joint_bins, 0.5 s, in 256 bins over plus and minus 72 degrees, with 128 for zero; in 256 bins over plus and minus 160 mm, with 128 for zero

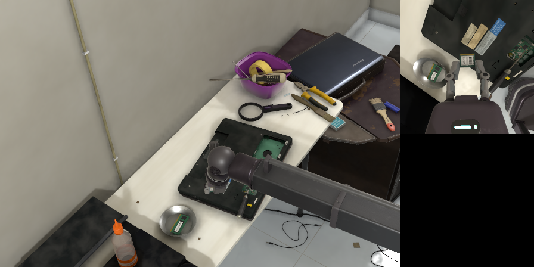R joints -51 170 189 -10 -75 -129, 635 672 69, 29 10 -95, 3 -99 -10, 29. Torso joints 315. Camera -341 764 1292, 70 -5 -71, -14 -99 -7

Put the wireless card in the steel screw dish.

118 134 134 127 150 83 87 128
